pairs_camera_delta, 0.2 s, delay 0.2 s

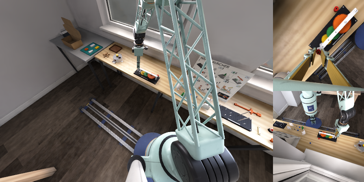R 20 -286 1020, 0 54 84, -1 84 -54, 23. Base. Camera 804, 0 -54 -84

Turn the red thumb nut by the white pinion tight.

position x=-1 y=+0 z=+0 rotation rx=+0.0 ry=+20.8 rz=+32.2 grip=-6 | base forward=+0 left=+0 turn_left=+0.0
